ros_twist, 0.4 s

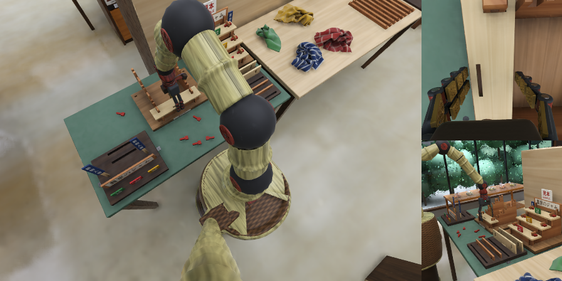R 601 2 53, 0 1 -100, 100 1 0, 86. Base. Camera 25 160 911, 29 -21 -93, -57 -82 0

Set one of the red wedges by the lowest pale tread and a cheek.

twist: {linear: {x: -0.029, y: 0.009, z: 0.086}, angular: {x: 0.00, y: 0.01, z: -0.04}}
gripper: {position: 0.046}
cmd_vel: {linear: {x: 0.000, y: 0.000}, angular: {z: 0.000}}
